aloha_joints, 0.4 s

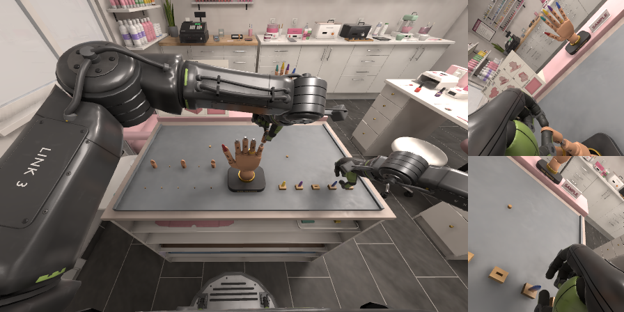R joints 91 87 -106 118 -125 51 -129, 435 -398 62, -1 0 -100, 100 -10 -1, 8, tips 17 30 106, 18 64 108, 6 43 74, -10 40 66, -21 39 59. L joints 113 -6 -98 86 68 -92 90, 489 -105 239, 16 18 -97, -99 -2 -16, 0, tips 18 -36 106, 19 -55 108, 6 -45 63, -10 -42 56, -22 -42 51. Torso joints 411. Base. Head -1 46. Camera 103 -5 542, 70 -1 -72, -2 -100 0
[1.975, -0.108, -1.713, 1.504, 1.181, -1.614, 1.572, 0.00, 0.018, -0.036, 0.106, 0.019, -0.055, 0.108, 0.006, -0.045, 0.063, -0.010, -0.042, 0.056, -0.022, -0.042, 0.051, 1.596, 1.514, -1.842, 2.065, -2.187, 0.888, -2.254, 0.09, 0.017, 0.030, 0.106, 0.018, 0.064, 0.108, 0.006, 0.043, 0.074, -0.010, 0.040, 0.066, -0.021, 0.039, 0.059, 0.411, 0.000, 0.000, 0.000, -0.016, 0.799]

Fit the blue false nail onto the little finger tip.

[1.929, -0.113, -1.676, 1.471, 1.178, -1.665, 1.556, 0.00, 0.018, -0.043, 0.103, 0.020, -0.049, 0.105, 0.006, -0.045, 0.063, -0.011, -0.042, 0.056, -0.021, -0.041, 0.051, 1.557, 1.491, -1.865, 2.043, -2.241, 0.844, -2.208, 0.01, 0.017, 0.035, 0.106, 0.018, 0.059, 0.108, 0.006, 0.043, 0.074, -0.010, 0.041, 0.065, -0.021, 0.039, 0.059, 0.412, 0.000, 0.000, 0.000, -0.019, 0.799]
